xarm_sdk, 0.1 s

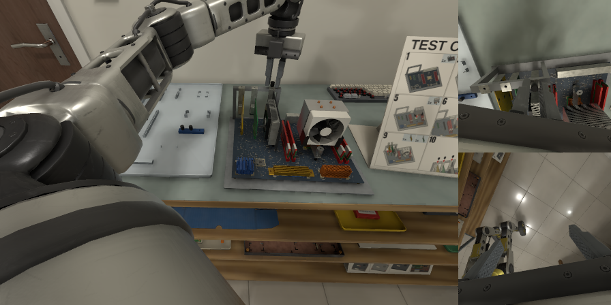R 334 -439 272, 0 0 -100, 0 -100 0, 110. L 551 355 137, 0 0 -100, 39 -92 0, 17. Base. Head 46 45. Camera 96 59 374, 49 51 -70, 72 -69 0
right.set_servo_cartesian([333.6, -438.8, 272.2, 180.0, 0.0, 0.0])
right.set_gripper_position(850)
left.set_servo_cartesian([550.9, 354.8, 136.6, -179.9, -0.1, 23.2])
left.set_gripper_position(128)
base.move(0.0, 0.0, 0.0)
head.move(46.3, 44.6)

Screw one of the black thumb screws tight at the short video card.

right.set_servo_cartesian([333.3, -439.0, 271.9, 180.0, 0.0, 0.0])
left.set_servo_cartesian([550.8, 354.8, 136.5, -180.0, -0.1, 54.3])
base.move(0.0, -0.1, 0.0)
head.move(46.2, 44.6)
